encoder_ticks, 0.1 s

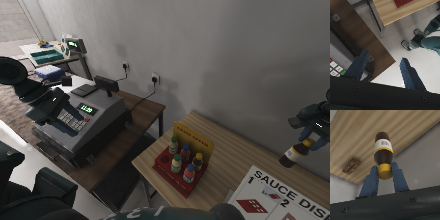R joints 105 48 -108 98 82 -85 -79, 520 -291 282, 18 -23 -96, 79 61 1, 25. L joints 96 115 -86 125 107 -85 -47, 276 429 306, 20 -28 -94, -84 -54 -1, 61. Torso joints 489. Base. Camera 108 33 627, 71 30 -64, 39 -92 0
3248,2598,819,3158,2985,1080,1149,25,3141,3351,1064,3465,3266,1085,1516,61,489,0,0,2048

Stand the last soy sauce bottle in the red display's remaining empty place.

3268,2525,837,3161,3042,995,1392,19,3141,3352,1063,3464,3265,1086,1516,61,490,0,0,2048
